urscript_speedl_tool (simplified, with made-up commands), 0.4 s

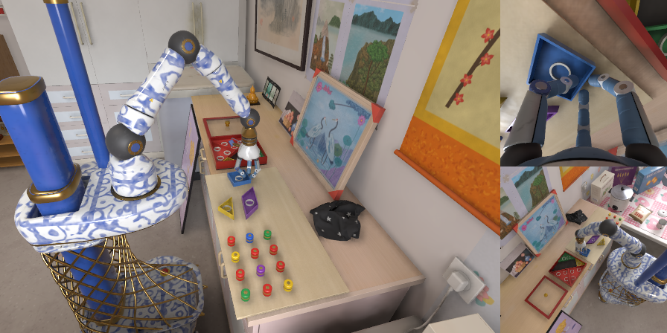R 18 694 964, 1 100 0, 92 -1 39, 19, tips 0 -18 146, 15 9 147, -15 9 146. Base. Camera 723, 2 56 83, 100 -4 0

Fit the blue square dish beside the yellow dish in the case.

speedl(in_tool([0.000, 0.000, 0.000, 0.00, 0.00, 0.00]), a=5)
rq_move(240)
set_thumb([0.000, 0.010, 0.003])
set_index([-0.012, -0.008, 0.000])
set_middle([0.010, -0.007, 0.000])
set_base([0.000, 0.000, 0.000])
